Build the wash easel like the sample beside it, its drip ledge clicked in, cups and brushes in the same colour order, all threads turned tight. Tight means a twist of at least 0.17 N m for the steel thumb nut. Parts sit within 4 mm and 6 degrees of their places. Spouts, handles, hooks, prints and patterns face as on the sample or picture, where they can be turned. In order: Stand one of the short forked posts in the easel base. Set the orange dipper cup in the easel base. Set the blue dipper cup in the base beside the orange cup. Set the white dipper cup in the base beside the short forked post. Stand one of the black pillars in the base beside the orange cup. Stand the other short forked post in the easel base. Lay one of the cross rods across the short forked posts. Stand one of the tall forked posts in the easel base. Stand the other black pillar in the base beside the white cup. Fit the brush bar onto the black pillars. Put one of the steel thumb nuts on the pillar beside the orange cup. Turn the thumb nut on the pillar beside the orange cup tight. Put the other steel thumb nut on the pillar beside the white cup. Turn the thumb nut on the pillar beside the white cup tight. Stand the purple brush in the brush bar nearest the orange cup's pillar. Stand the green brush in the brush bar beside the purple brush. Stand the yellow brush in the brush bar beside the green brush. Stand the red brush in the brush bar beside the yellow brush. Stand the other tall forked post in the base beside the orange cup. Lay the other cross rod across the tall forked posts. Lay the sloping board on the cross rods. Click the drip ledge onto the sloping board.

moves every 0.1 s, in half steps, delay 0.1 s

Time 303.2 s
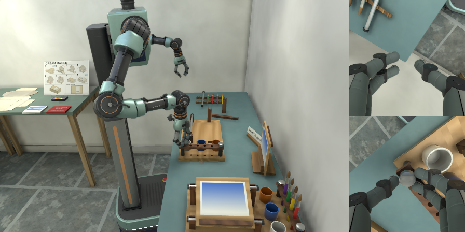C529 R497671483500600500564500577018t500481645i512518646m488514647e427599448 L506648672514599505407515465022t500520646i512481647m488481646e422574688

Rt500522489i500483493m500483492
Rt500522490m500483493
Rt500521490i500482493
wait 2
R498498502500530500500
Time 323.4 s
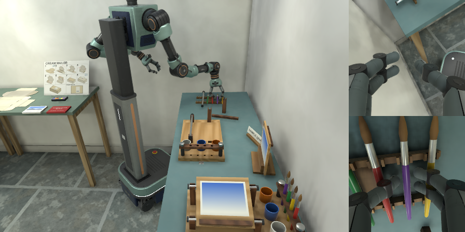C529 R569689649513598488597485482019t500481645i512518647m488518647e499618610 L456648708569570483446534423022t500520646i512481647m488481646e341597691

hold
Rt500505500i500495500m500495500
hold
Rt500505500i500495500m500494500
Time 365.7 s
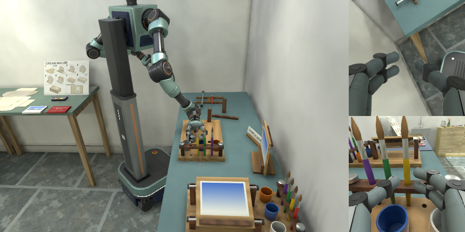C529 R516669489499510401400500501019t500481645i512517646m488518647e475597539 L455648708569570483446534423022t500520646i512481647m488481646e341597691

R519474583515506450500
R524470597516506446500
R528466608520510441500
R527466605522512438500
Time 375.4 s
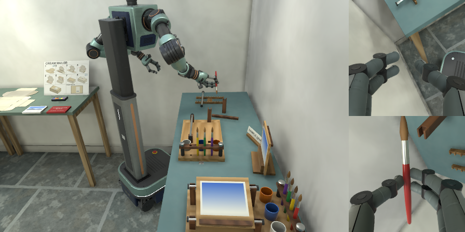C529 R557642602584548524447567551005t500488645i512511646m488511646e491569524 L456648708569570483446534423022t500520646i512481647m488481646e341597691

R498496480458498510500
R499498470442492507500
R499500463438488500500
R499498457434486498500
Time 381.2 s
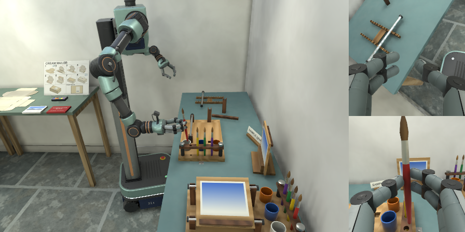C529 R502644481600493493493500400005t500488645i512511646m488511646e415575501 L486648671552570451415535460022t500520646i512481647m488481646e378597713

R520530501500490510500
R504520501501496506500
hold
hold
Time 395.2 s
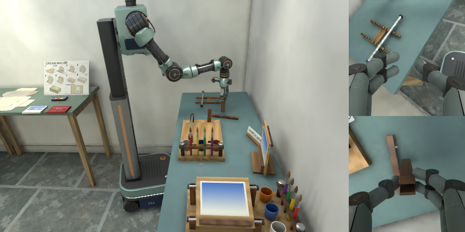C529 R567664588500600500544500590015t500484645i512516646m488516646e489611575 L486648671552570450415534460022t500520646i512481647m488481646e378596713

R458476393
R457482397502498500500
R455488395502494500500
R455492395502492502500
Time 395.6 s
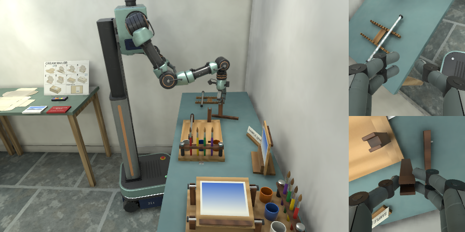C529 R559659566500600501543499590015t500484645i512516646m488516646e481615556 L486648671552570450415534460022t500520646i512481647m488481646e378596713

R456494393500490502500
R455496395500488500500
R455498395500484500500
R455498395502482500500
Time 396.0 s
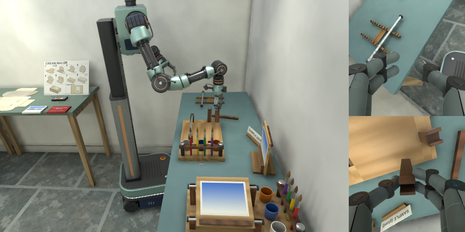C529 R550658545500600501537499593015t500484645i512516646m488516646e472611533 L486648671552570450415534460022t500520646i512481647m488481646e378596713

R455498395502480500500
R455500395500480500500
R457506397500478500500
R460514404500478500500
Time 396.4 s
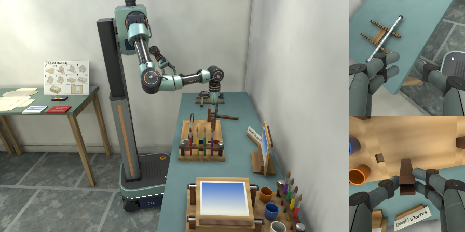C529 R541658523500600502523498597015t500484645i512516646m488516646e463598510 L486648671552570450415534460022t500520646i512481647m488481646e378597713

R469528432500482500500
R482536464500486500500
R494528489
hold
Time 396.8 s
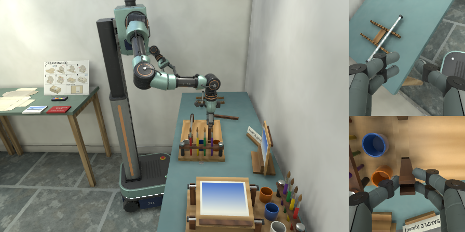C529 R535663509499600502512498599015t500484645i512516646m488516646e458589501 L486648671552570451415534460022t500520646i512481647m488481646e378597713

hold
hold
hold
hold
hold
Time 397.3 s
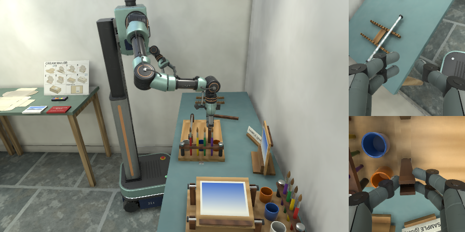C529 R535665508499600502510498600015t500484645i512516646m488516646e458590502 L486648671552570451415534460022t500520646i512481647m488481646e378597713

R498496502500500498500
hold
hold
hold
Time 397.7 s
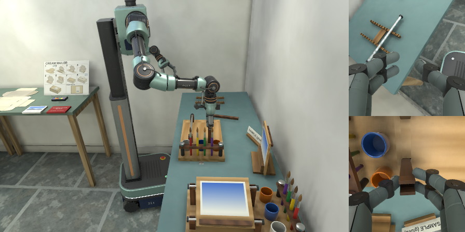C529 R535665508500600502509498600015t500484645i512516646m488516646e457589502 L486648671552570451415534460022t500520646i512481647m488481646e378597713

R499500504
R501502504500502500500
hold
R500500502
R498504502
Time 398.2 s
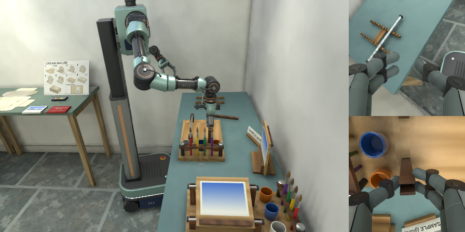C529 R535666509500600502510498599015t500484645i512516646m488516646e458590502 L486648671552570451415534460022t500520646i512481647m488481646e378597713

R498506502
R498508500
R498506500
R498504502
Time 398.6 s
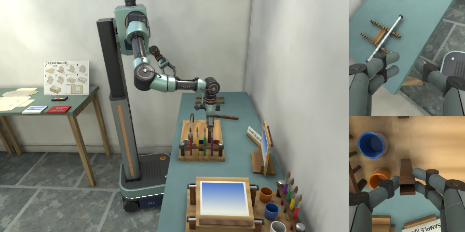C529 R535667509500600502510498599015t500484645i512516646m488516646e458591503 L486648671552570451415534460022t500520646i512481647m488481646e378597713

R498504502
hold
hold
R498510500t500529484i500475488m500474488
R498518500t500530483i500474488m500474487
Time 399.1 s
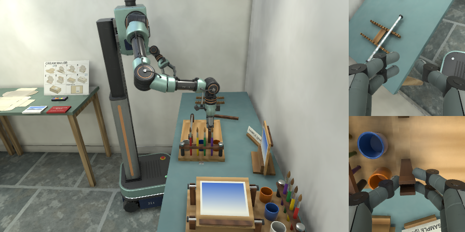C529 R535667509500600502510498599015t500484645i512516646m488516646e458592503 L486648671552570451415534460022t500520646i512481647m488481646e378597713

R498522502m500473487
R498526500t500530483
R496530497
R496534497t500531482m500474488
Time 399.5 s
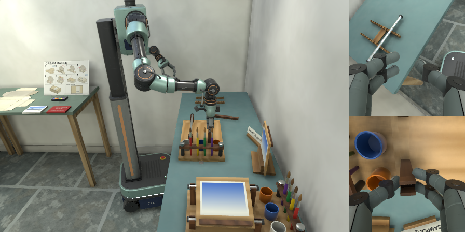C529 R535669509500600502510498599014t500485644i512516646m488516646e458593505 L486648671552570450415534460022t500520646i512481647m488481646e378596713

R496530499
hold
R496522497502500502500
hold
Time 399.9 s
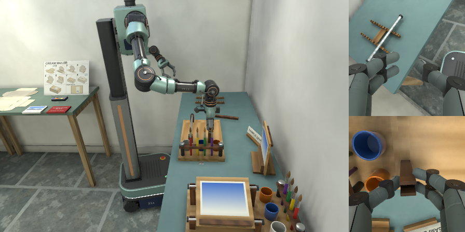C529 R535671509501600502510498599014t500485644i512516646m488516646e458595506 L485648671552570450415535460022t500520646i512481647m488481646e378597713

hold
R496512497
R497502495
R497502495
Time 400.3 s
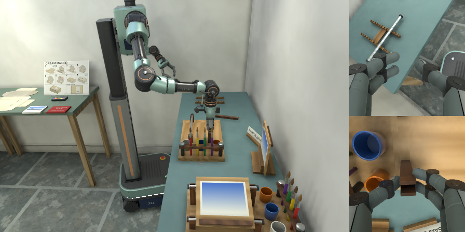C529 R535671509500600502510498599014t500485644i512516646m488516646e458594506 L485648671552570450415535460022t500520646i512481647m488481646e378597713

hold
hold
hold
Rt500516493i500486495m500486495
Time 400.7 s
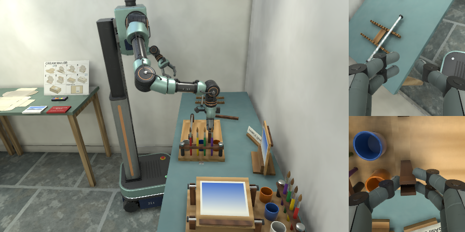C529 R535670509500600503510497599014t500485644i512516646m488516646e458594505 L486648671552570451415534460022t500520646i512481647m488481646e378597713

Rt500501500i500499500m500499500
Rt500499500i500501500m500501500
Rt500498500i500502500m500502500
Rt500497500i500503500m500503500
Rt500495500i500504500m500505500
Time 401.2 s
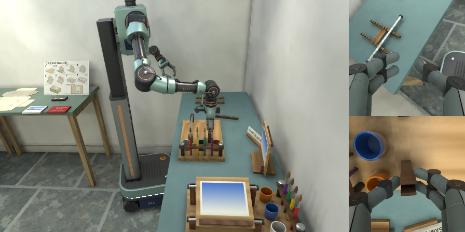C529 R535670509500600503510497599020t500482644i512519647m488519647e458594505 L486648671552570451415534460022t500520646i512481647m488481646e378597713

Rt500495501i500505500m500505500
Rt500496501i500503500m500503500
hold
Rt500498500
R500486502
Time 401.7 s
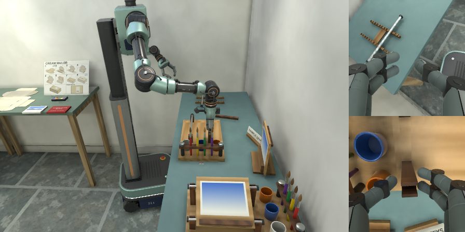C529 R535671508500600503510497599030t500477645i512524647m488524647e458594505 L486648671552570451415534460022t500520646i512481647m488481646e378597713

R500466500
R498452498
R498452500
R498464502
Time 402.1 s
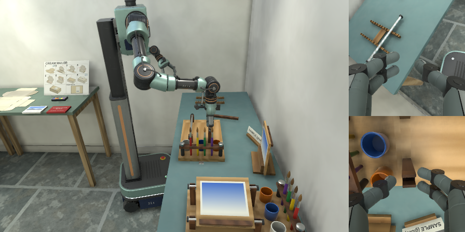C529 R535666508500600503510497599031t500475645i512524647m488524647e458590502 L486648671552570451415534460022t500520646i512481647m488481646e378597713

R500480502
hold
hold
hold
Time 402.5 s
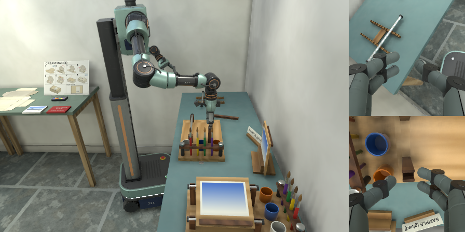C529 R535661508500600503510497599031t500475645i512524647m488524647e458586499 L486648671552570451415534460022t500520646i512481647m488481646e378597713

R502476514500516498500i500499500m500499500
R507452530501530496500t500509498i500493498m500492498
R511430544501542494500t500503500i500497500m500496500
R513420555503550492500t500508498i500494498m500493498
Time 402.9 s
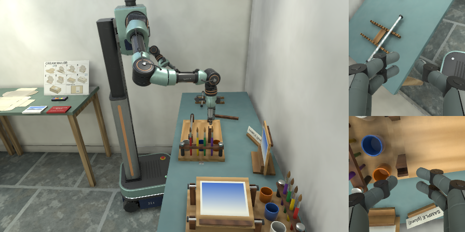C529 R536655512502600503523497597023t500479644i512520646m488520646e458583498 L486648671552570451415534460022t500520646i512481647m488481646e378597713

R515418567503558492500t500518493i500485495m500485495
R518426574505562493500t500503500i500498500m500497500
R523446581508568491500t500493503i500504502m500505502
R524464587510572492500
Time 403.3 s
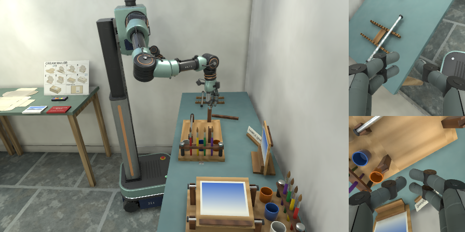C529 R539641523508600503555493583003t500491641i512511643m488510644e460577495 L486648671552570451415534460022t500520646i512481647m488481646e378597713

R524482594512574492500t500494502
R526492598512574492500
R525498600513570494500
R526498598513564494500
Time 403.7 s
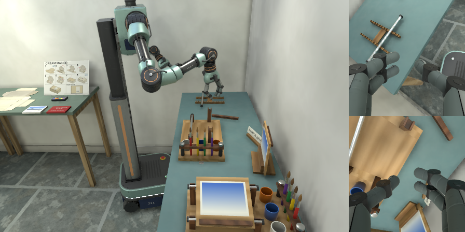C529 R545636544516599505590483539021t500480645i512518646m488518646e464597510 L486648671552570451415534460022t500520646i512481647m488481646e378597713

R522498587511554496500
R515498567509542495500
R506500536505524497500
R502500513
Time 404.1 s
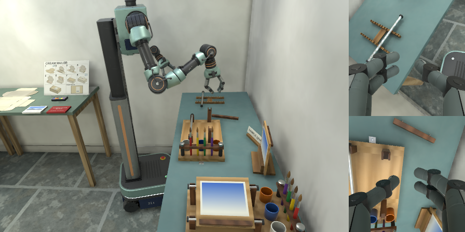C529 R550636560521598505598479504021t500480645i512519646m488518646e469612533 L486648671552570451415534460022t500520646i512481647m488481646e378597713

R498500500500500500500
hold
R498498498
B499494495
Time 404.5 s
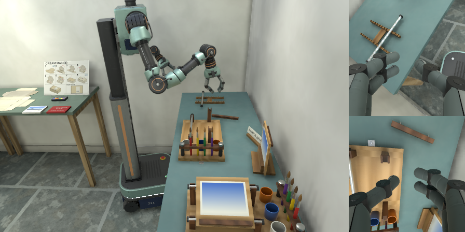C529 R550637561521598505598479503021t500480645i512519646m488518646e469614536 L486648671552570451415534460022t500520646i512481647m488481646e378597713

B497484485
B494472473
B491461463
B489451455
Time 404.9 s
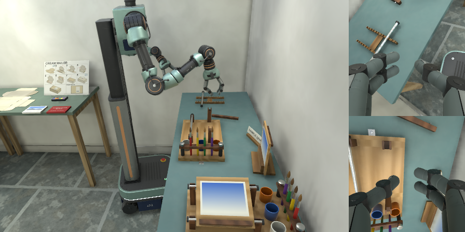C529 R548636552521598504598479499021t500480645i512519646m488518646e466614528 L488648665550569448414534463022t500520646i512481647m488481646e381596709

B487443448
B485439442
B483435438
B482432434
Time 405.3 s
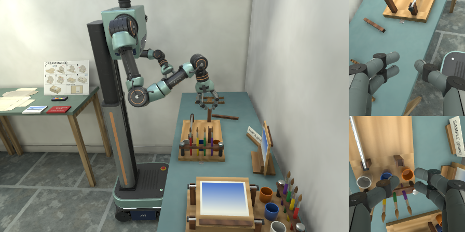C529 R531637504522598501596479483021t500480645i512519646m488519646e450613500 L491648625541570441409534478022t500520646i512481647m488481646e391596691

B482431434
B484436438
B485440442
B487447449
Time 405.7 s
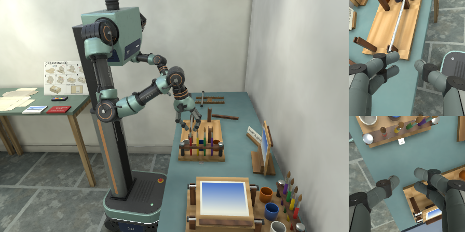C529 R503637458522598497591479466021t500480645i512519646m488519646e422613469 L486648584529570435406534495022t500520646i512481647m488481646e401596667

B489453456
B492462464
B494474475
B497487487
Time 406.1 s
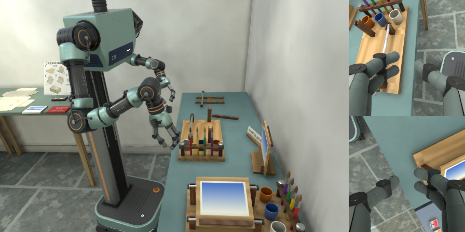C529 R481637431521598495587479455021t500480645i512519646m488519646e401614450 L479648559521570432406534506022t500520646i512481647m488481646e405596649

hold
hold
hold
hold
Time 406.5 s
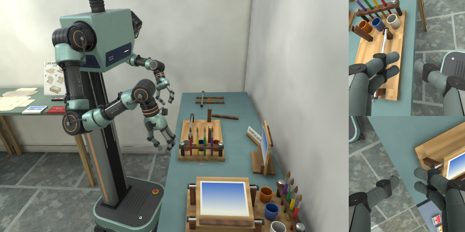C529 R479636429521598494586479454021t500480645i512519646m488519646e397614447 L478648557520570431406534507022t500520646i512481647m488481646e406596647

hold
hold
hold
hold
